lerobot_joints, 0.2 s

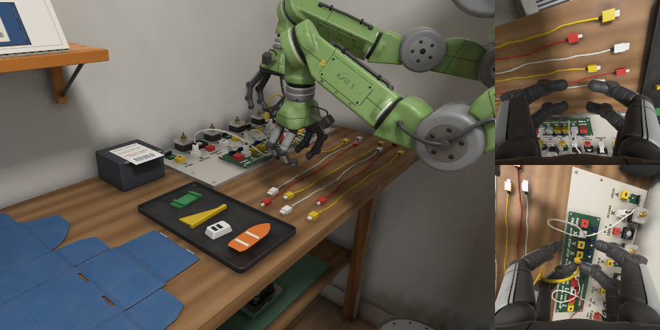R joints -24 10 77 25 53 -121 57, 567 72 150, 13 27 -95, 97 18 18, 49, tips 19 -31 146, 18 33 146, -18 9 143, -18 -8 143. L joints 1 -46 83 81 71 -151 -39, 396 172 85, 7 -13 -99, 24 96 -11, 27, tips 18 22 130, 18 -21 131, -18 -21 131, -18 21 131. Torso joints 646. Base. Camera -28 831 416, 60 -69 -41, -75 -66 1
{"right_j1.pos": -24.0, "right_j2.pos": 9.7, "right_j3.pos": 77.0, "right_j4.pos": 24.8, "right_j5.pos": 52.8, "right_j6.pos": -121.1, "right_j7.pos": 56.6, "right_grip.pos": 39, "right_thumb_x.pos": 18.8, "right_thumb_y.pos": -31.4, "right_thumb_z.pos": 146.5, "right_index_x.pos": 18.4, "right_index_y.pos": 33.2, "right_index_z.pos": 146.4, "right_middle_x.pos": -18.4, "right_middle_y.pos": 8.9, "right_middle_z.pos": 142.9, "right_ring_x.pos": -18.4, "right_ring_y.pos": -7.7, "right_ring_z.pos": 142.8, "left_j1.pos": 1.4, "left_j2.pos": -45.6, "left_j3.pos": 82.6, "left_j4.pos": 81.1, "left_j5.pos": 70.9, "left_j6.pos": -150.9, "left_j7.pos": -38.7, "left_grip.pos": 21, "left_thumb_x.pos": 18.4, "left_thumb_y.pos": 21.7, "left_thumb_z.pos": 130.3, "left_index_x.pos": 18.4, "left_index_y.pos": -21.1, "left_index_z.pos": 130.6, "left_middle_x.pos": -18.4, "left_middle_y.pos": -21.1, "left_middle_z.pos": 130.6, "left_ring_x.pos": -18.4, "left_ring_y.pos": 21.0, "left_ring_z.pos": 130.8, "t1.pos": 646.4, "forward.pos": 0.0, "left.pos": 0.0, "turn_left.pos": 0.0}

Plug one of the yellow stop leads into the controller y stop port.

{"right_j1.pos": -26.0, "right_j2.pos": 16.7, "right_j3.pos": 70.9, "right_j4.pos": 19.5, "right_j5.pos": 49.2, "right_j6.pos": -117.2, "right_j7.pos": 67.0, "right_grip.pos": 38, "right_thumb_x.pos": 18.9, "right_thumb_y.pos": -31.3, "right_thumb_z.pos": 146.4, "right_index_x.pos": 18.4, "right_index_y.pos": 32.9, "right_index_z.pos": 146.4, "right_middle_x.pos": -18.4, "right_middle_y.pos": -8.7, "right_middle_z.pos": 133.2, "right_ring_x.pos": -18.4, "right_ring_y.pos": 10.1, "right_ring_z.pos": 133.2, "left_j1.pos": 2.2, "left_j2.pos": -45.1, "left_j3.pos": 81.9, "left_j4.pos": 82.2, "left_j5.pos": 67.8, "left_j6.pos": -148.0, "left_j7.pos": -48.5, "left_grip.pos": 21, "left_thumb_x.pos": 18.4, "left_thumb_y.pos": 21.6, "left_thumb_z.pos": 130.3, "left_index_x.pos": 18.4, "left_index_y.pos": -20.9, "left_index_z.pos": 130.6, "left_middle_x.pos": -18.4, "left_middle_y.pos": -21.3, "left_middle_z.pos": 130.5, "left_ring_x.pos": -18.4, "left_ring_y.pos": 21.0, "left_ring_z.pos": 130.8, "t1.pos": 646.1, "forward.pos": 0.0, "left.pos": 0.0, "turn_left.pos": 0.0}
